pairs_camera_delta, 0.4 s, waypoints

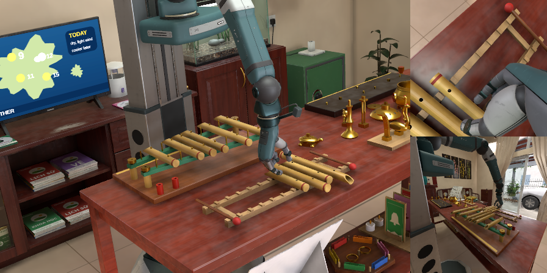R 228 82 1668, 56 57 60, -58 79 -21, 19, tips 15 23 125, 15 70 126, 6 43 74. Base. Camera 1551, -10 -93 -36

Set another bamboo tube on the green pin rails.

position x=+4 y=+38 z=+15 rotation rx=+0.2 ry=+0.4 rz=+0.2 grip=-1 thumb thumb_x=+0 thumb_y=+0 thumb_z=+0 index index_x=+0 index_y=+0 index_z=+0 middle middle_x=+0 middle_y=+0 middle_z=+0 | base forward=+0 left=+0 turn_left=+0.0
